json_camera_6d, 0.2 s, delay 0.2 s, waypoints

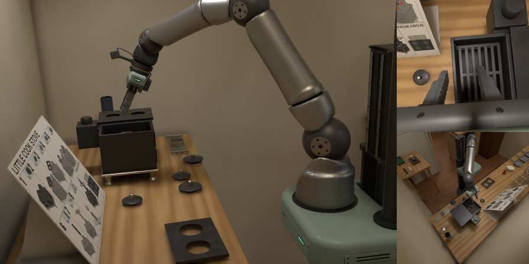R -228 -73 1490, -40 90 20, -15 -28 95, 44. Base. Camera 606, -5 -95 -30
{"arm": {"position": [-0.228, -0.073, 1.490], "rotation": [-0.906, -0.344, -0.248, -0.152, -0.283, 0.947], "gripper": 0.044}, "base": [0.000, 0.000, 0.000]}

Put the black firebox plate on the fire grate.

{"arm": {"position": [-0.211, -0.074, 1.401], "rotation": [-0.962, -0.164, -0.220, -0.166, -0.291, 0.942], "gripper": 0.066}, "base": [0.000, 0.000, 0.000]}
